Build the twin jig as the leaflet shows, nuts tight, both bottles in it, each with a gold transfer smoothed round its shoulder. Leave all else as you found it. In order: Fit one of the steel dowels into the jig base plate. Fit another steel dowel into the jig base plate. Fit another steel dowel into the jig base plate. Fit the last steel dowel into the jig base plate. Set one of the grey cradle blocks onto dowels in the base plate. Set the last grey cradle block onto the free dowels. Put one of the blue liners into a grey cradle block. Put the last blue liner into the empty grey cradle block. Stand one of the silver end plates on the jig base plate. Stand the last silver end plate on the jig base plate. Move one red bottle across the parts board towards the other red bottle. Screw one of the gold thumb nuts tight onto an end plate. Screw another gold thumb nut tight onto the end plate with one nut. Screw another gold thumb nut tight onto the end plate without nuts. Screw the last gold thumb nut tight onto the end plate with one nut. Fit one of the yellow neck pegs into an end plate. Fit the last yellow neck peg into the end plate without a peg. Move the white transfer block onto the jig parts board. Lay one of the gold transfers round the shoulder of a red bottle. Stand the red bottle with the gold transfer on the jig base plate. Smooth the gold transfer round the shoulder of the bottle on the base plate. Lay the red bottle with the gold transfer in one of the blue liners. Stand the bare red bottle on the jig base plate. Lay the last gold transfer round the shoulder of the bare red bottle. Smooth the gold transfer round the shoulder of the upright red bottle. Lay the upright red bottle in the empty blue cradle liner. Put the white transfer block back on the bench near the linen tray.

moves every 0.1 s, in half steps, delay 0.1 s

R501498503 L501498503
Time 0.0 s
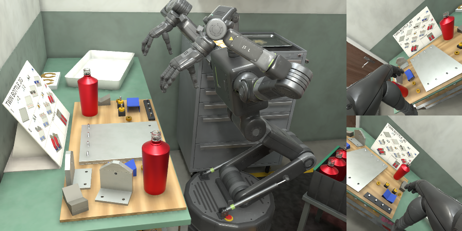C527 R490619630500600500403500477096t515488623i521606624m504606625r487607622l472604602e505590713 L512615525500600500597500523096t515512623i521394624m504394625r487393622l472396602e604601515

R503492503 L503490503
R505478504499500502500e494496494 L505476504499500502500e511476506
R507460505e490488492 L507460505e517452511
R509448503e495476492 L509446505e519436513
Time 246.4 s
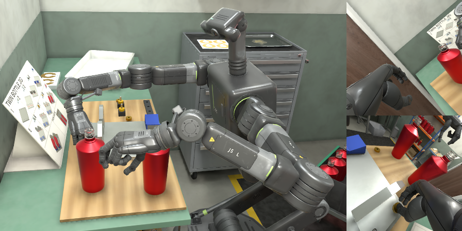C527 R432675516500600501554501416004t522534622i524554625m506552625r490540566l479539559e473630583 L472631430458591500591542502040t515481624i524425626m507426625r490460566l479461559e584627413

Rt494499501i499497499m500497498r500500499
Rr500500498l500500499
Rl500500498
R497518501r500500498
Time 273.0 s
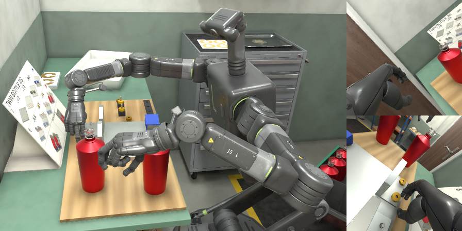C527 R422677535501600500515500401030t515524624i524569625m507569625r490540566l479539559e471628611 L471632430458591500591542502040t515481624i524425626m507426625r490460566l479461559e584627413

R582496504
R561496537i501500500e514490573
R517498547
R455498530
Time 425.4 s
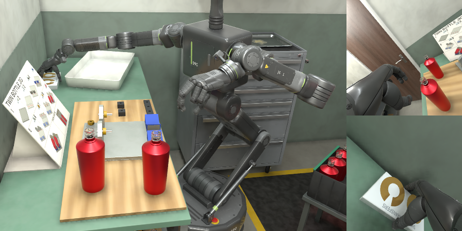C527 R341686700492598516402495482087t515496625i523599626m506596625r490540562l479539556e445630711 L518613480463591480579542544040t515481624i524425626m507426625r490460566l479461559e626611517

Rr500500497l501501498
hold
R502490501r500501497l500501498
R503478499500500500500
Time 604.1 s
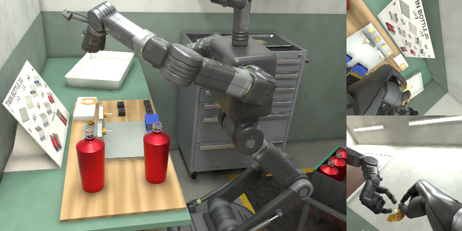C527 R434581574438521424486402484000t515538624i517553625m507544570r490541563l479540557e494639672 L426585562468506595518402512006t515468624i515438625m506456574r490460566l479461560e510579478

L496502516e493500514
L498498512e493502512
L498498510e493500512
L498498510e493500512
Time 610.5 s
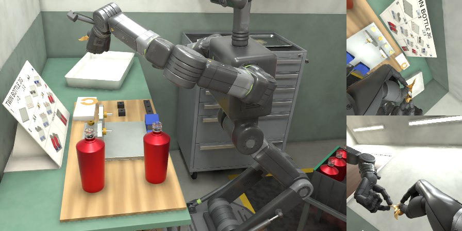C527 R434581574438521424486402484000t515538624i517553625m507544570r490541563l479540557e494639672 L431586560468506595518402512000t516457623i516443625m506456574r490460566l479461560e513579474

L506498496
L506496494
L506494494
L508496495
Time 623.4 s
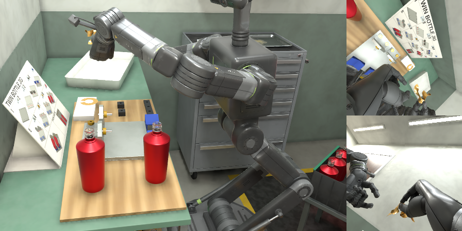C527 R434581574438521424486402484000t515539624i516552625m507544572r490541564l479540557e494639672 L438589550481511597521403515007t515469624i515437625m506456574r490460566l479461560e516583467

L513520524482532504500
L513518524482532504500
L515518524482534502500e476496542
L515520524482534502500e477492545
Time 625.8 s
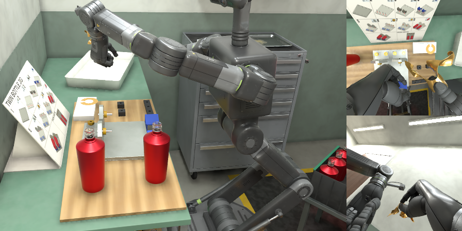C527 R434582574438521424486402484000t515539624i516552625m507544572r490541564l479540557e494639672 L450607566554554565552418525007t515469624i515437625m506456574r490460566l479461560e502581499

L524500470501528520500e512494460
L525500467503530522500
L524500468503530522500
L526500469502532524500
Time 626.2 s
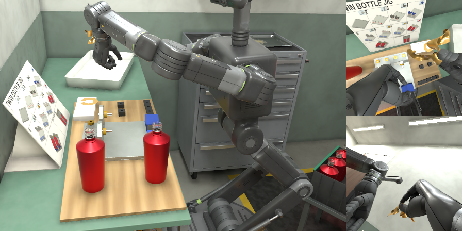C527 R434581574438521424487402484000t515539624i516552625m507544572r490541564l479540557e494639672 L454608560557562554568427511007t515469624i515437625m506456574r490460566l479461560e505581489

L527502467502532524500
L527502467503530522500
L527500467501530522500
L527500467501532522500
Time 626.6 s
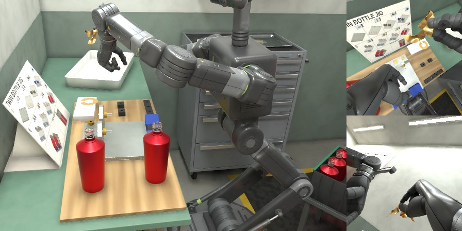C527 R434581574438521424486402484000t515539624i516552625m507544572r490541564l479540557e494639672 L459609553557571542580440493007t515469624i515437625m506456574r490460566l479461560e508582479

L526500469503532522500
L526502469503530522500e521510459
L527502467502530524500e523506460
L526500469500530523500
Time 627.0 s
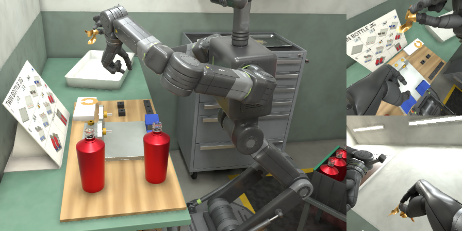C527 R434581574438521424486402484000t515539624i516552625m507544572r490541564l479540557e494639672 L464610546552580530585454473007t515469624i515437625m506456574r490460566l479461560e513584471

L524500470500532523500
L523502472503532522500
L520502473503530522500
L520502473502530524500
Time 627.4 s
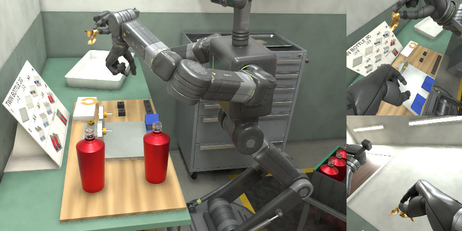C527 R434582574438521424486402484000t515539624i516552625m507544572r490541564l479540557e494639672 L468611540543588519583469454007t515469624i515437625m506456574r490460566l479461560e517588463

L520502473500530523500
L520502475500530523500
L518502475500530523500
L518502473502530524500
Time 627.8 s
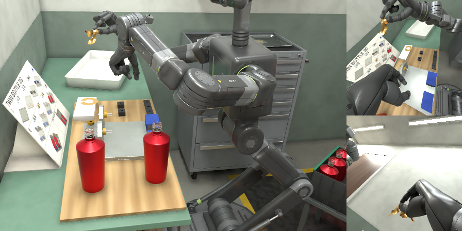C527 R434581574438521424487402484000t515539624i516552625m507544572r490541564l479540557e494639672 L472612534530595511575483436007t515469624i515437625m506456574r490460566l479461560e522592457

L520504475502530524500e528518470
L520502475500530523500e527514474
L520502473501530522500e526516475
L520502473503532522500
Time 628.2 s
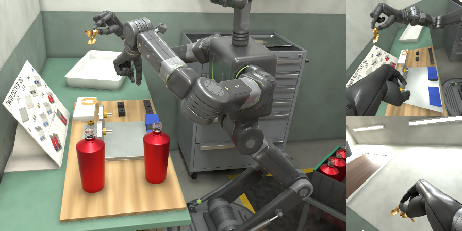C527 R434581574438521424486402484000t515539624i516552625m507544572r490541564l479540557e494639672 L475613528516599507561496421007t515469624i515437625m506456574r490460566l479461560e527595451

L520504473502532524500
L520504473500530523500
L520504475500530523500
L520504475500530523500
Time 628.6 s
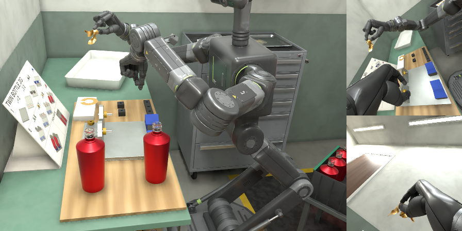C527 R434581574438521424487402484000t515539624i516552625m507544572r490541564l479540557e494639672 L478614523499600505541505409007t515469624i515437625m506456574r490460566l479461560e534600446

L518504473502530524500
L524506468500530523500
L529510462500530523500
L539512452500530523500
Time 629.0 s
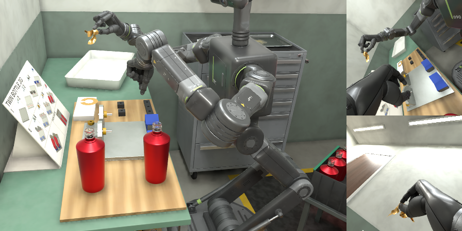C527 R434581574438521424486402484000t515539624i516552625m507544572r490541564l479540557e494639672 L482616516483598508518511402007t515469624i515437625m506456574r490460566l479461560e542606441

L544516444500530523500
L551522436498530523500
L556524433496528522500e595512473
L558526429497528520500e604502478
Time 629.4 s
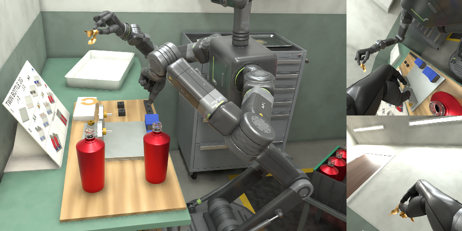C527 R434581574438521424487402484000t515539624i516552625m507544572r490541564l479540557e494639672 L492620503468594512495511401007t515469624i515437625m506456574r490460566l479461560e560610435

L557524431499528521500e603500486
R501496503 L557524431499528521500
L554526434497526520500
L543518445496520516500
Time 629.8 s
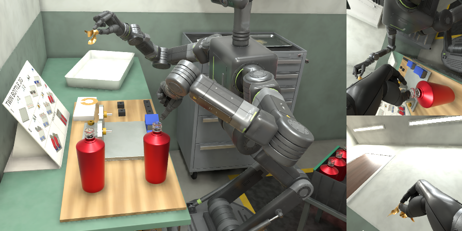C527 R434581574438521424487402484000t515539624i516552625m507544572r490541564l479540557e494639672 L503626488457589518475508404007t515469624i515437625m506456574r490460566l479461560e581609433

L531512460498516512500
L516506480
hold
L499500502
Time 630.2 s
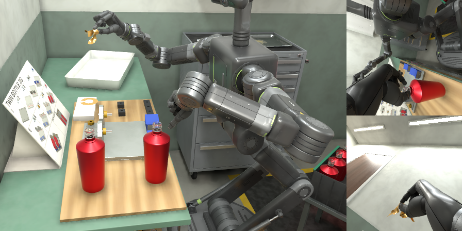C527 R434581574438521424487402484000t515539624i516552625m507544572r490541564l479540557e494639672 L507628483454586521468505406007t515469624i515437625m506456574r490460566l479461560e588608434

hold
Lt501501500
Lt515495500i499489501m500501504r500500501
Lt538478492i500462498m498491530r499500517l500501506
Lt548460477i504439485m496449551r496473548l497492529
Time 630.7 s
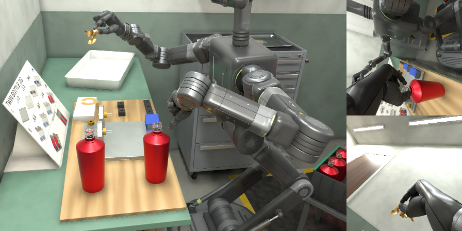C527 R434581574438521424487402484000t515539624i516552625m507544572r490541564l479540557e494639672 L507628483454586521468505406008t524467624i515430626m506457578r490460567l479461560e588608434

Lt534448462i510438473m495405531r493421545l487458543
Lt503446457i509464480m500407499r494403514l480425523
Lt490465472i507485489m503446481r496426483l482431497
Lt491486489i503493494r500477488l494468489
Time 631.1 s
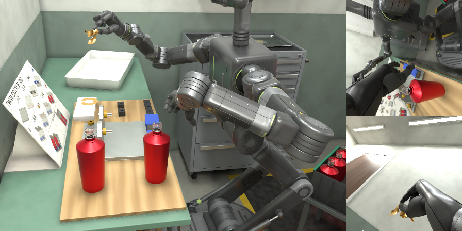C527 R434581574438521424487402484000t515539624i516552625m507544572r490541564l479540557e494639672 L507628483454586521468505406028t567405579i524363603m503360615r483374613l462404603e588608434

Lt499502503i498505506m501500499r500497497l500491493
Lt498515510i492535523m499542517r501521512l502505503
Lt488528513i491569527m500588501r504569510l506534511
Lt476539507i495574515m502592464r506591475l515569494
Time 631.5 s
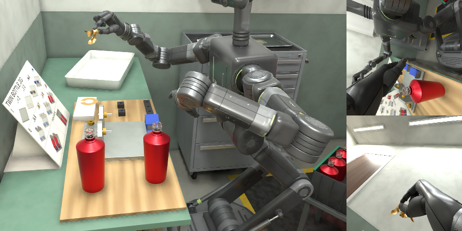C527 R434581574438521424487402484000t515539624i516552625m507544572r490541564l479540557e494639672 L507628483454586521468505406011t558407584i520382618m504380623r484376613l460390595e588608434

Lt468540495i500555501m502555453r506568450l516565466
Lt476530492i501527496m502516470r502526455l505537461
Lt488515494i500509498r501503481
Lt495504497i500505499m500501494r500500494l503500491
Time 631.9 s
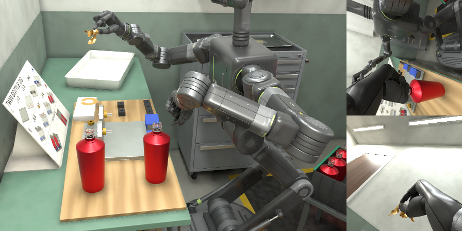C527 R434581574438521424487402484000t515539624i516552625m507544572r490541564l479540557e494639672 L507628483454586521468505406000t525452582i517448626m506456580r490460570l476462566e588608434

R502500501 Lt497502499i500504499m500500495l501500495
R506502496500498500500 Lt498502499i500502499
R512506490499494497500
R516512485499490497500 Lt499501500
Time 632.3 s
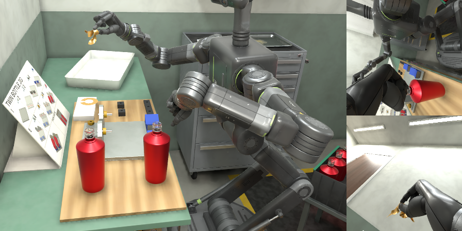C527 R435582573439521424487402484000t515539624i516552625m507544572r490541564l479540557e494640672 L507628483454586521468505406000t522455580i517453624m506457574r490460566l478462560e588608434

R519514482499490497500
R523516478501488496500
R528518476499486496500 Li500498501
R531520473499484496500
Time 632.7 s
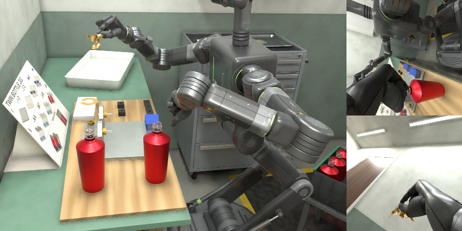C527 R439585568446522419485403483000t515539624i516552625m507544572r490541564l479540557e494641672 L507628483454586521468505406000t521456580i517454624m506457574r490460566l478462560e588608434

R533522467500482494500
R536524464500480494500
R540528461500480494500
R540530459500478494500
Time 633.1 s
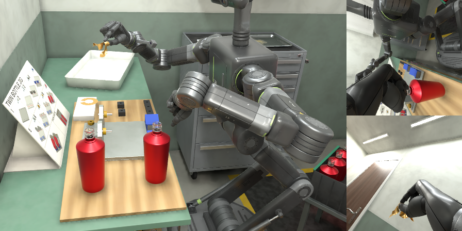C527 R447591560458524413484403481000t515539624i516552625m507544572r490541564l479540557e494642670 L507628483454586521468505406000t521456580i518452625m506457574r490460566l478462560e588608434

R540528459500478494500
R540528461501478492500
R542528460501478492500
R542528460500478494500
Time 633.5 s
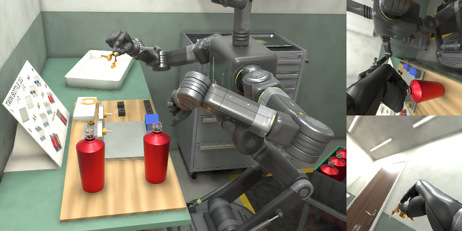C527 R456597551474526407482404478000t515539624i516552625m507544572r490541564l479540557e492642668 L507628483454586521468505406000t521456580i518452625m506457574r490460566l478462560e588608434

R541528457500478494500
R538528459500478494500
R540530459500478494500
R540530459500478494500
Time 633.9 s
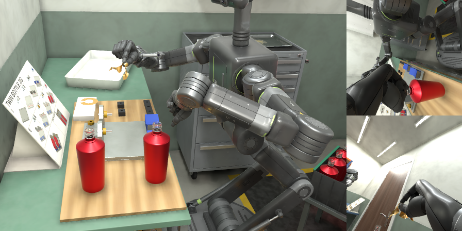C527 R465604542490527404481405475000t515539624i516552625m507544572r490541564l479540557e489642664 L507628483454586521468505406000t521456580i518452625m506457574r490460566l478462560e588608434

R540530459501478492500
R540528459501478492500
R540528459500478494500
R540528459500478494500
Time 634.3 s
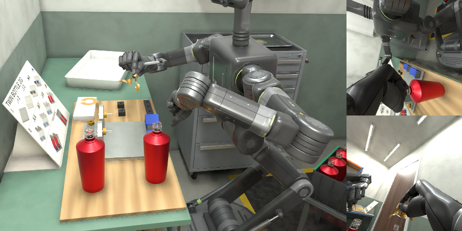C527 R475610532507528404480406471000t515539624i516552625m507544572r490541564l479540557e486641658 L507628483454586521468505406000t521456580i518452625m506457574r490460566l478462560e588608434

R540528459500478494500
R537526462500480494500
R536524466500482494500
R532522469500484494500
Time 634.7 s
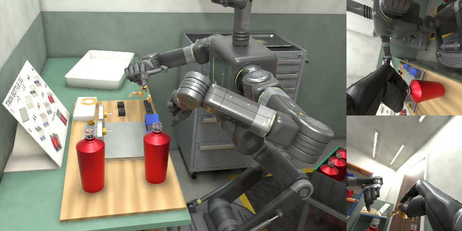C527 R484616524523527407480407468000t515539624i516552625m507544572r490541564l479540557e483641650 L507628483454586521468505405000t521456580i518452625m506457574r490460566l478462560e588608434

R529520472499486496500
R525522471499488496500
R523526472499488496500
R520530475501492498500
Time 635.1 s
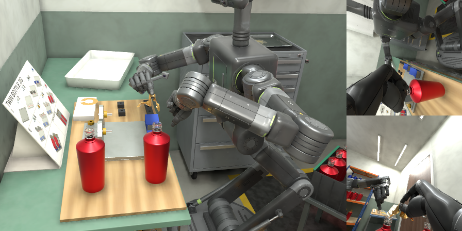C527 R490621517534526409480408466000t515539624i516552625m507544572r490541564l479540557e481642643 L507628483454586521468505406000t521456580i518452625m506457574r490460566l478462560e588608434

R515528478500496500500
R511528483500498500500
R507526486
R507526486
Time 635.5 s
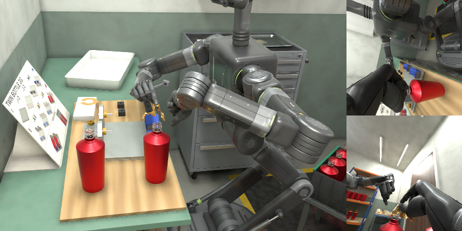C527 R493628512537526411481408466000t515539624i516552625m507544572r490541564l479540557e481645639 L507628483454586521468505406000t521456580i518452625m506457574r490460566l478462560e588608434

R505526485
R505524487
R505518491
R501510496
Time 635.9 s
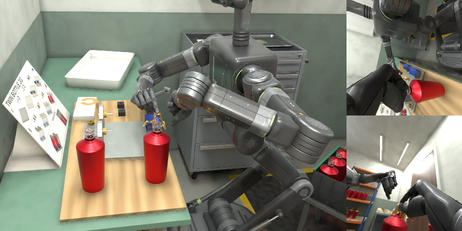C527 R494633509537526411481408466000t515539624i516552625m507544572r490541564l479540557e483649636 L507628483454586521468505406000t521456580i518452625m506457574r490460566l478462560e588608434

R501504498
hold
hold
R501498503
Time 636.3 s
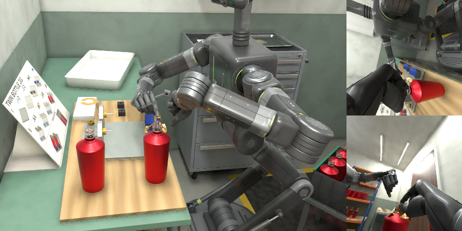C527 R494635508537526411481408466000t515539624i516552625m507544572r490541564l479540557e483649635 L507628483454586521468505406000t521456580i518452625m506457574r490460566l478462560e588608434

hold
hold
hold
hold
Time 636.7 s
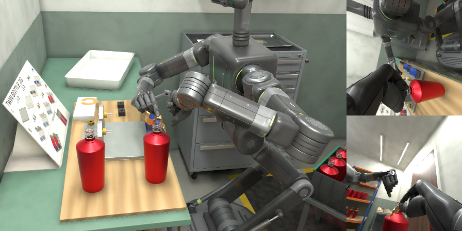C527 R494635508537526411481408466000t515539624i516552625m507544572r490541564l479540557e483649635 L507628483454586521468505406000t521456580i518452625m506457574r490460566l478462560e588608434

R499498504
R498498506
hold
hold
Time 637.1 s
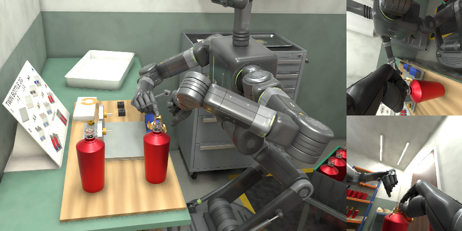C527 R494635508537526411481408466000t515539624i516552625m507544572r490541564l479540557e483649636 L507628483454586521468505406000t521456580i518452625m506457574r490460566l478462560e588608434

hold
R501498503
hold
hold
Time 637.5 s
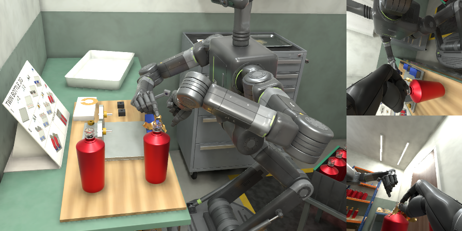C527 R494635508537526411481408466000t515539624i516552625m507544572r490541564l479540557e483649636 L507628483454586521468505406000t521456580i518452625m506457574r490460566l478462560e588608434

hold
hold
hold
hold
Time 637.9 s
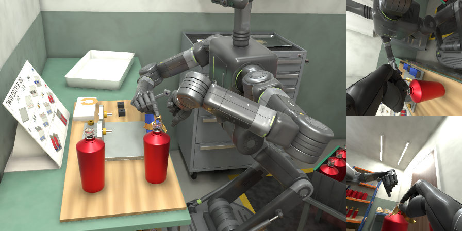C527 R494635508537526411481408466000t515539624i516552625m507544572r490541564l479540557e483649636 L507628483454586521468505406000t521456580i518452625m506457574r490460566l478462560e588608434

hold
hold
hold
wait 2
R498498499499496502500 L493500495
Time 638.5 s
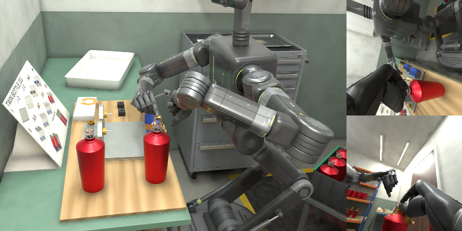C527 R494635508537526411481408466000t515539624i516552625m507544572r490541564l479540557e483649636 L507628483454586521468505406000t521456580i518452625m506457574r490460566l478462560e588608434

R496498499499494504500e493492489 L483504488
R493500495495492507500e491488484 L478508484
R492502493495490509500 L478508484
R491500490494488511500 L480506484
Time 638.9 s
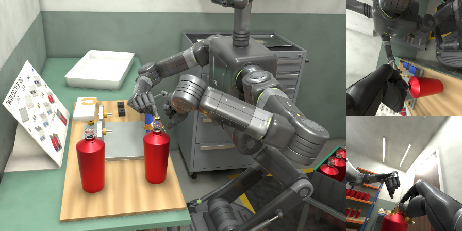C527 R493635507541525412487407467000t515539624i516552625m507544572r490541564l479540557e481646633 L503629480454586521468505406000t521456580i518452625m506457574r490460566l478462560e585609434

R491498490494488511500 L484506486
R491498490497488509500 L490504492
R492500493497488509500
R495500492495490509500
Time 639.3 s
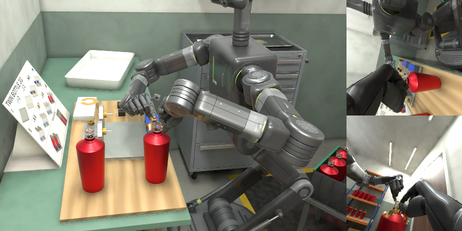C527 R491635505547526415496405469000t515539624i516552625m507544572r490541564l479540557e478641627 L500631477454586521468506406000t521456580i518452625m506457574r490460566l478462560e583610434

R495500492495490507500
R497498490496490505500
R497498490498492506500
R497500490497492508500
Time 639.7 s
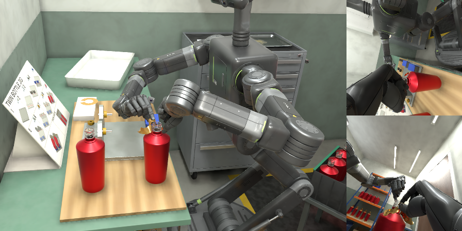C527 R490636502551525418503404472000t515539624i516552625m507544572r490541564l479540557e477638622 L500631477454586521468505406000t521456580i518452625m506457574r490460566l478462560e583610434

R495498490495492507500
R496498492496492505500
R499498496497494503500
R501498498
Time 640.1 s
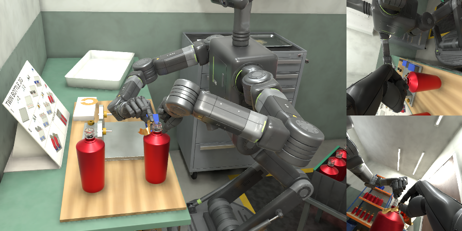C527 R489636500555525420508404475000t515539624i516552625m507544572r490541564l479540557e477637617 L500631477454586521468505406000t521456580i518452625m506457574r490460566l478462560e583610434

hold
hold
hold
hold
hold
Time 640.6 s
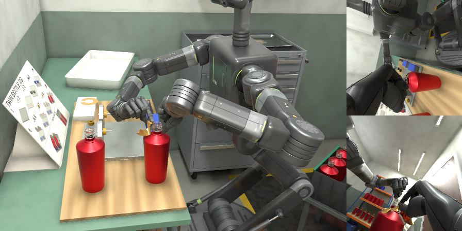C527 R489636500555525420508404475000t515539624i516552625m507544572r490541564l479540557e477637616 L500631477454586521468505406000t521456580i518452625m506457574r490460566l478462560e583610434

hold
hold
hold
L500496506
hold
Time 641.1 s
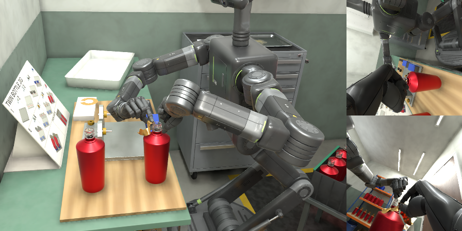C527 R489636500555525420508404475000t515539624i516552625m507544572r490541564l479540557e477637616 L500631477454586521468505405000t521456580i518452625m506457574r490460566l478462560e583610434

hold
hold
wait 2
L513500517492500504500
L524504532483500506500
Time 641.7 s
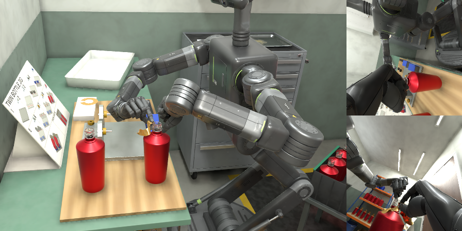C527 R489636500555525420508404475000t515539624i516552625m507544572r490541564l479540557e477637616 L500631478454586520468505405000t521456580i518452625m506457574r490460566l478462560e583610434

L534506546476500508500
L533506555475500510500
L520510556480500508500
L503514556486500503500
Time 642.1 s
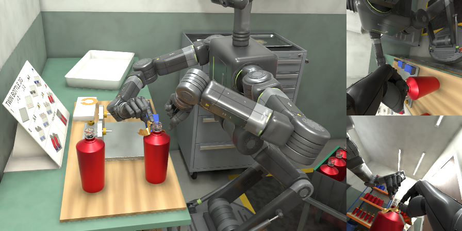C527 R489636500555525420508403475000t515539624i516552625m507544572r490541564l479540557e477637616 L506632487448586506468487406000t521456580i518452625m506457574r490460566l478462560e586608434

L487514553
L478514549
L478516543
L481518534
